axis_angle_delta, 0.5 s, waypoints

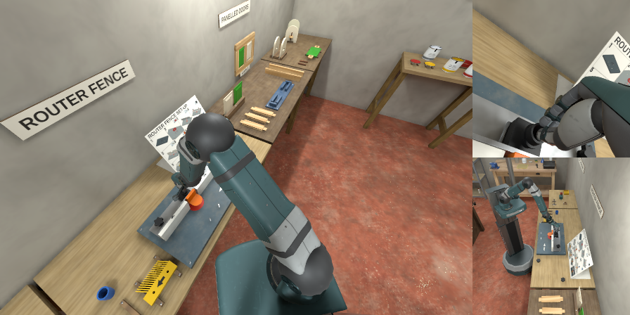R 494 341 135, 0 0 -100, 81 59 0, 2, tips 15 39 125, 21 56 126, 4 55 125. Base. Camera 15 160 925, 62 -11 -78, -17 -99 0

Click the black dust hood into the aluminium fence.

position: 0.0 -0.1 -1.3; rotation: -0.65 -0.49 -0.58 0.1; gripper: 0.2; thumb: 0.0 0.0 0.0; index: 0.0 0.0 0.0; middle: 0.0 0.0 0.0
base: 0.0 0.0 0.0
